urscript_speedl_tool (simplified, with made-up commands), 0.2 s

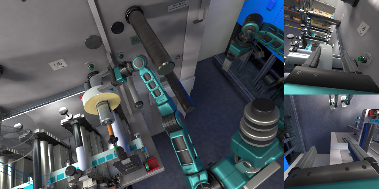R 361 673 578, 0 100 0, -85 0 -53, 94. L -261 638 485, -92 35 -19, -25 -12 96, 62. Camera 2065, -9 84 54, 99 11 0

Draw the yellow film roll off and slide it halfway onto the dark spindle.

right: speedl(in_tool([0.000, 0.000, 0.000, 0.00, 0.00, 0.00]), a=5)
right: rq_move(0)
left: speedl(in_tool([-0.046, -0.042, -0.062, 0.48, 0.13, 0.26]), a=5)
left: rq_move(43)
